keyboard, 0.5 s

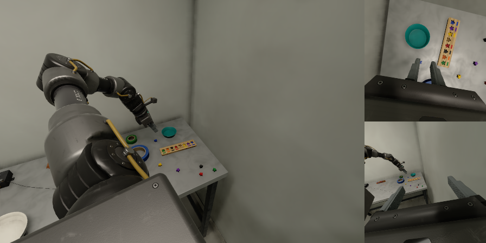R 357 229 39, -23 20 95, 96 -9 26, 110. L -147 568 695, 39 91 16, 39 0 -92, 26. Camera 675, 0 60 80, 100 0 0

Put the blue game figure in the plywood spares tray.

L> a6 f62 w10 e6
